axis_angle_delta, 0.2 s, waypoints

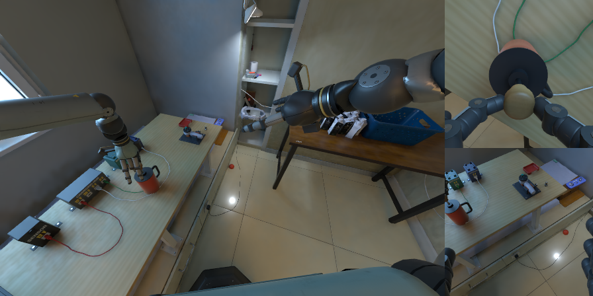R 479 -170 499, 64 44 -63, 57 -82 0, 126, tips 0 -75 145, 23 74 147, 0 74 147, -23 74 147. L 596 332 203, 1 0 -100, 99 15 1, 24, tips 0 22 144, 23 -87 142, 0 -20 146, -23 -78 145. Base. Camera 134 -9 741, 70 -7 -71, -10 -99 0

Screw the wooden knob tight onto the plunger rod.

right position: 0.0 0.0 0.0; rotation: -0.81 -0.58 0.05 0.1
left position: -0.1 0.1 -0.5; rotation: 0.02 0.00 -1.00 27.0; gripper: 0.9; thumb: 0.0 -1.8 -0.7; index: 0.0 0.0 0.0; middle: 0.0 2.6 -1.1; ring: 0.0 0.0 0.0
base: 0.0 0.0 0.0
